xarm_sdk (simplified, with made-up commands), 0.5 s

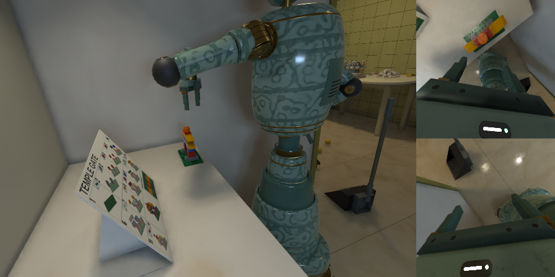R 26 -335 732, -34 -30 -89, -62 78 -3, 110. L 358 274 1030, 1 1 -100, 22 -98 -1, 80. Base. Camera -381 920 1240, 66 -65 -37, -72 -69 -8
right.set_servo_cartesian([26.3, -334.6, 732.3, -178.0, -26.8, -142.3])
right.set_gripper_position(850)
left.set_servo_cartesian([357.9, 273.6, 1029.7, -179.6, -0.9, 12.7])
left.set_gripper_position(618)
base.move(0.0, 0.0, 0.0)

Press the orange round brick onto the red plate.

finish()
